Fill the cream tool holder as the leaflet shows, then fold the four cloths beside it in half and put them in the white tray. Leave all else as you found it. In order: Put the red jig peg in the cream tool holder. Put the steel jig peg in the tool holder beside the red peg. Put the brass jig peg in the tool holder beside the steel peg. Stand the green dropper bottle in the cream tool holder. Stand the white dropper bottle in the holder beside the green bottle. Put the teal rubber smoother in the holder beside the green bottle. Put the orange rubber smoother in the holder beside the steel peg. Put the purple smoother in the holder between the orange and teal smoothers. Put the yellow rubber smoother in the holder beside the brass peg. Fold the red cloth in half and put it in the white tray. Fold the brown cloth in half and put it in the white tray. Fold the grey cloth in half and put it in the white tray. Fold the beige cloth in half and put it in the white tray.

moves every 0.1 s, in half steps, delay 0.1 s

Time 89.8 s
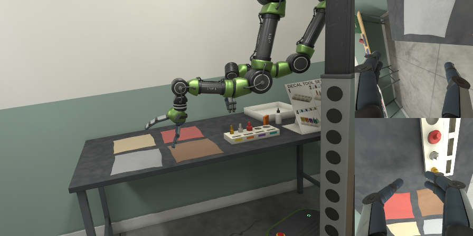C514 R567592634499600499513499401045t500468645i512530647m488530647e656536606 L470590533429570495570571505126t500575645i512426647m488426647e583543541

R522470612502512500500t500496500i500504500m500504500
R524472612502512500500t500496500i500504500m500504500
R532474610500514500500t500497500i500503500m500504500
R541478607500516500500t500497500i500503500
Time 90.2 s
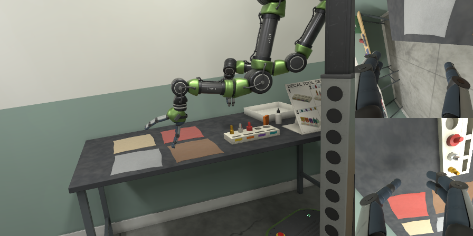C514 R571588654499600500505500400053t500464645i512535647m488535647e656535613 L470590533429570495570571505126t500575645i512426647m488426647e583543541

R554480604500516500500
R563484597502518500500
R573486591502518500500
R579490588502520498500
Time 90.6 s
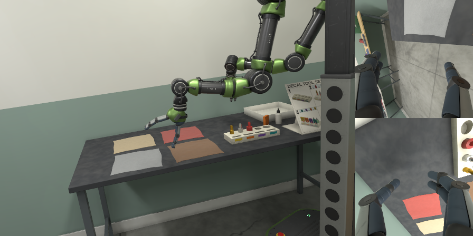C514 R579584672499600499495499400057t500462645i512537647m488536647e657535619 L470590533429570495570571505126t500575645i512426647m488426647e583543541

R582490586500520498500
R582492586500520500500
R582492584500518500500
R584492585500518500500
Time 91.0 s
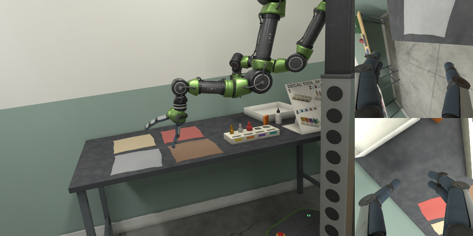C514 R593583687499600499483499401057t500462645i512537647m488536647e662536623 L470590533429570495570571505126t500575645i512426647m488426647e583543541

R582490584502520500500
R582490586502520500500
R582492586502520498500
R582492586500518498500
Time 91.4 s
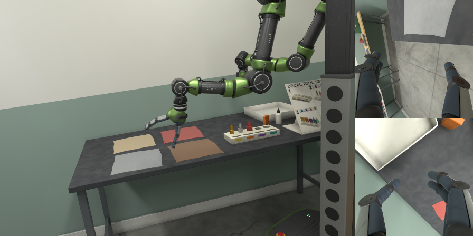C514 R607582702499600500472500404057t500462645i512537647m488537647e667537628 L470590533429570495570571505126t500575645i512426647m488426647e583543541

R584492585500518500500
R584490585500520500500
R584490585502520500500
R584490583500520500500
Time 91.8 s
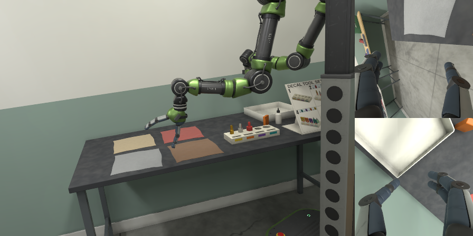C514 R621580717499600500461499408057t500462645i512537647m488537647e669535634 L470590533429570495570571505126t500575645i512426647m488426647e583543541

R587492577500518500500
R592492572500516500500
R600496561502512498500
R606496554502510498500
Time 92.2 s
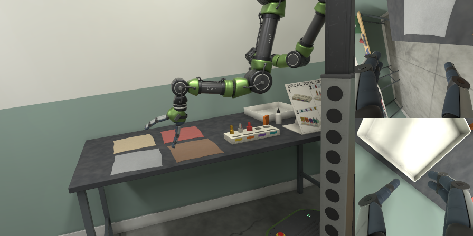C514 R636579731499600499451499413057t500462645i512537647m488537647e672533642 L470590533429570495570571505126t500575645i512426647m488426647e583543541

R611496547502510500500
R612496541500510500500
R613498539500508500500
R613498539500508500500
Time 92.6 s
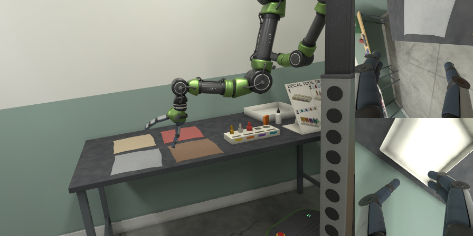C514 R655579739499600500446499416057t500462645i512537647m488537647e678533645 L470590533429570495570571505126t500575645i512426647m488426647e583543541

R613498539500508500500
R613498537500508498500
R613498537502508498500
R613498537502508498500
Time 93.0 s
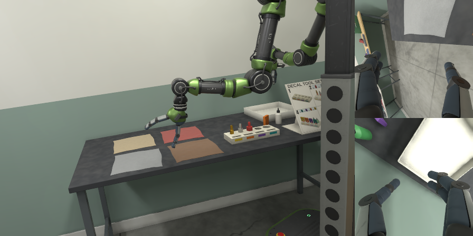C514 R674579746499600499442499418057t500462645i512537647m488537647e685533648 L470590533429570495570571505126t500575645i512426647m488426647e583543541

R613496537500508500500
R613496537500508500500
R613496539500508500500
R613498537500508500500
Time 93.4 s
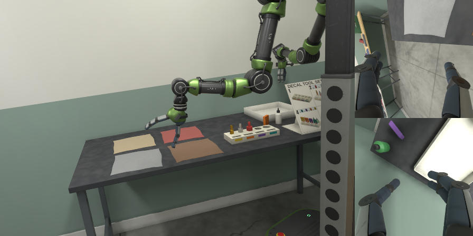C514 R693578753499600500439499421057t500462645i512537647m488537647e691531653 L470590533429570495570571505126t500575645i512426647m488426647e583543541

R611498539502508500500
R609498537502508500500
R602498533500508498500
R592496531500506498500
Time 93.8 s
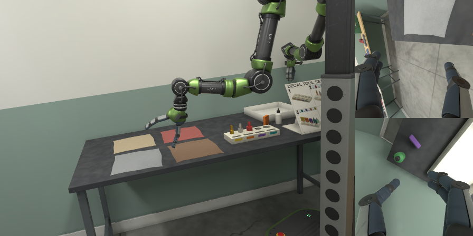C514 R713578760499600500435499424058t500462645i512537647m488537647e698526659 L470590533429570495570571505126t500575645i512426647m488426647e583543541

R571498523500504498500
R552498516502504500500
R531498508
hold
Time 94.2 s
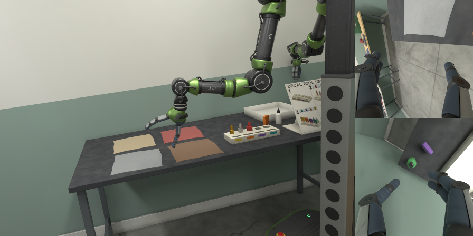C514 R725578764499600500433499426058t500462645i512537647m488537647e704521665 L470590533429570495570571505126t500575645i512426647m488426647e583543541

hold
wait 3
R498498498
R499498496
hold
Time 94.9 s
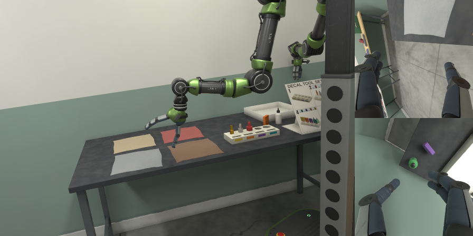C514 R726578765499600500432500426058t500462645i512537647m488537647e705521665 L470590533429570495570571505126t500575645i512426647m488426647e583543541

hold
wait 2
R500502498 L500498498
R500508498e499508504 Le498510500
R500518498e499518504 Le496520499
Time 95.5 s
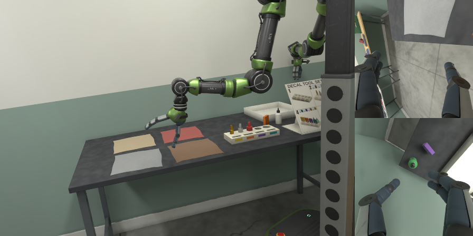C514 R725578764499600500432500426058t500462645i512537647m488537647e705521665 L470590533429570495570571505126t500575645i512426647m488426647e583543541

R500526498e499530504 Le496530499
R500532498e500536502 Le494536499
R500538498e500540502 Le494542501
R500544498e500544502 Le492546501
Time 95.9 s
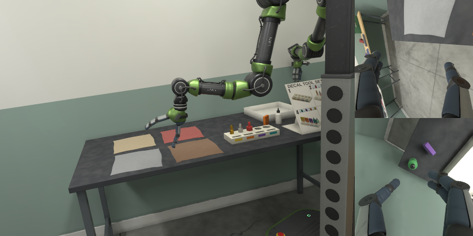C514 R725583764499600500432500426058t500462645i512537647m488537647e704525665 L470590533429570495570571505126t500575645i512426647m488426647e583548541

R500548498e500548502 Le490548500
R500548498e500548502 Le488548500
R500548498e500548502 Le488548500
R500544498e500546502 Le488544500
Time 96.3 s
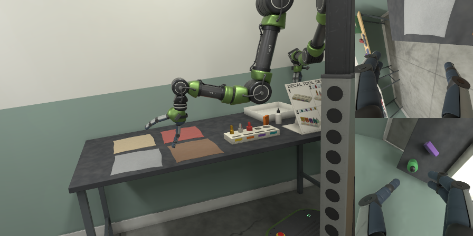C514 R725591764499600500432500426058t500462645i512537647m488537647e704534665 L470590533429570495570571505126t500575645i512426647m488426647e581556541

R500540498e500540502 Le488540500
R500534498e500534502 L500500498e490534500
R500526498e500526502 Le492526501
R501518496e500518502
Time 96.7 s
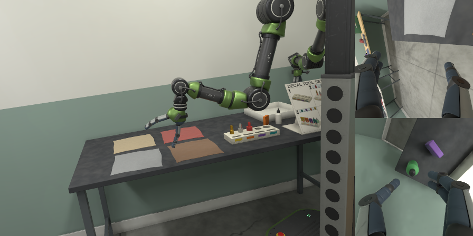C514 R725599764499600500432500426058t500462645i512537647m488537647e704541665 L470590533429570495570571505126t500575645i512426647m488426647e580563540

Re500510502
hold
R502500498
hold
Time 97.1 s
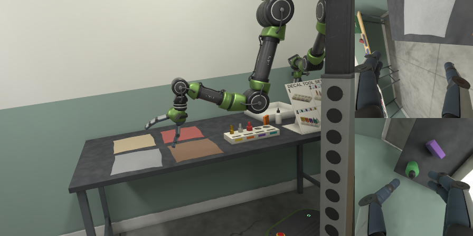C514 R725601764499600500432500426058t500462645i512537647m488537647e704544665 L470590533429570495570571505126t500575645i512426647m488426647e579565540

hold
hold
R502508500
R502518502
R503532505498500498500
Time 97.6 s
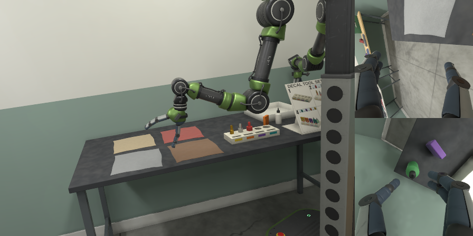C514 R725602765499600500432500426058t500462645i512537647m488537647e705544665 L470590533429570495570571505126t500575645i512426647m488426647e579565540

R505540505t500501500i500499500m500499500
R504548503
R502552500t500500501
R502548498t500504500i500497500m500497500
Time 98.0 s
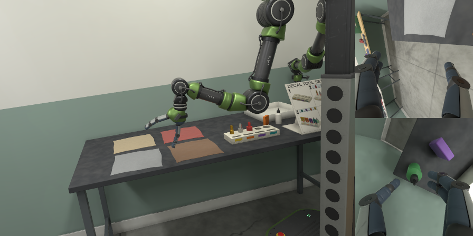C514 R726609766500600499432500426056t500462645i512536647m488536647e705542668 L470590533429570495570571505126t500575645i512426647m488426647e579565540

R500544498t500501500i500499500m500499500
R501534496t500504499i500497499m500497499
R500526498t500499500i500500499m500501500
Rt500499500m500501500
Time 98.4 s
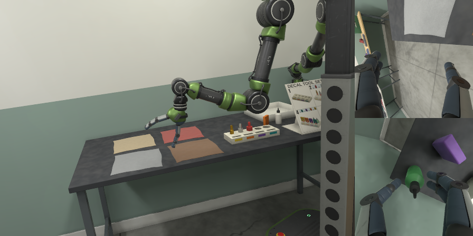C514 R726617766500600499432500426051t500465645i512534646m488534646e705540669 L470590533429570495570571505126t500575645i512426647m488426647e579565540

Ri500501500
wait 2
Rt500505500i500496500m500495500
hold
Rt500505500i500496500m500495500
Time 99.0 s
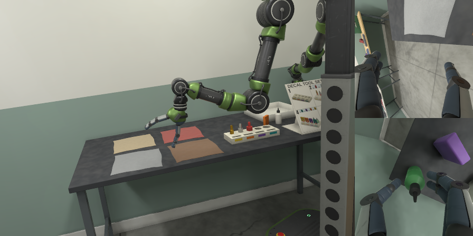C514 R726618766500600499432500426050t500466645i512533646m488533646e705539670 L470590533429570495570571505126t500575645i512426647m488426647e579565540

Rt500505500i500496500m500495500
Rt500505500i500496500m500495500
Rt500505500i500496500m500495500
Rt500505500i500496500m500495500
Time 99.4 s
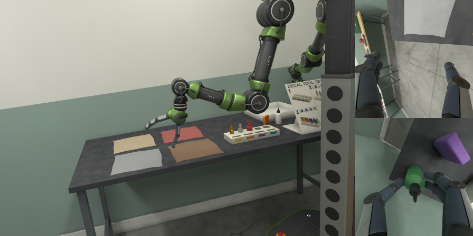C514 R726618766500600499432500426039t500472645i512529646m488527646e705539670 L470590533429570495570571505126t500575645i512426647m488426647e579565540

Rt500505500i500496500m500499500
Rt500499500i500496500m500501500
Ri500496501
Rt500504499i500499500m500496499
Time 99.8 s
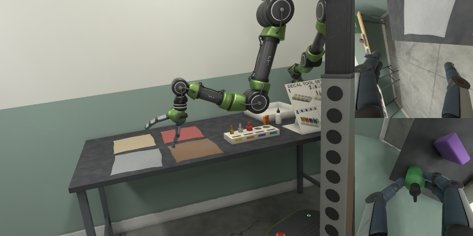C514 R726618766500600499432500426036t500473646i512525646m488527647e705539670 L470590533429570495570571505126t500575645i512426647m488426647e579565540

Rt500510498i500497499m500493499
Rt500509498i500498499m500494499
Ri500496499m500494499
Rt500507498i500495498m500493498
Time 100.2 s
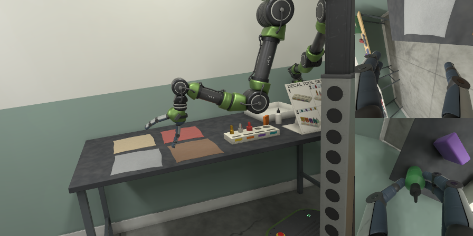C514 R726618766500600499432500426033t500475645i512525647m488526647e705539670 L470590533429570495570571505126t500575645i512426647m488426647e579565540

hold
Rm500492498
Rt500508498i500495499
hold
hold
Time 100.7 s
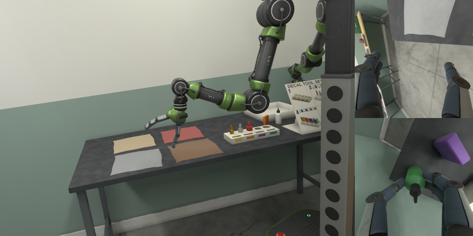C514 R726618766500600499432500426033t500475645i512525646m488526646e705539670 L470590533429570495570571505126t500575645i512426647m488426647e579565540

Ri500494499
R500494498m500492498 L500502498
R500488498t500509497e500490500 Le504490501
R500480498e500482500 Le506482501
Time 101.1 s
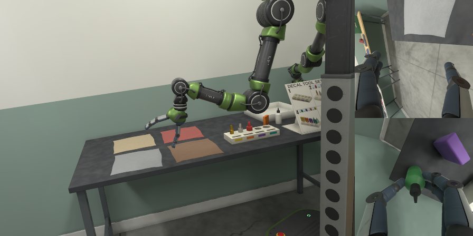C514 R726618766500600499432500426032t500475645i512525646m488526646e705539670 L470590533429570495570571505126t500575645i512426647m488426647e579565540

R501472496i500494498m500491498e500472500 Le508474501
R501466496i500493498e500466502 Le508470501
R501460496t500510498e500460502 Le510464502
R500456498e500456502 Le510460502
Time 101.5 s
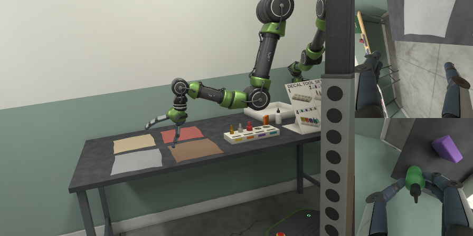C514 R726614766500600499432500426032t500476645i512525646m488526646e705536670 L470590533429570495570571505126t500575645i512426647m488426647e580562540

R500452498t500510497e500452502 Le510456502
R500450498e500450502 Le510454502
R500446498e500448502 Le508452501
R500444498e500448500 Le508452501
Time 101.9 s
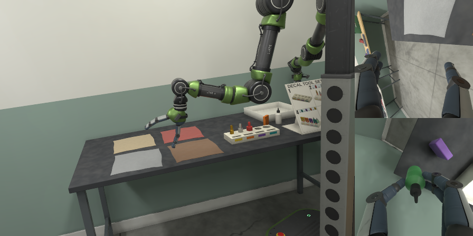C514 R726606766500600500432500426032t500476645i512525646m488526647e705528670 L470590533429570495570571505126t500575645i512426647m488426647e582555541

R500444498e500450500 Le506452501
R501444496e500452500 Le504452501
R501444496e500450500 Le504452501
R500444498e500448500 Le502450500
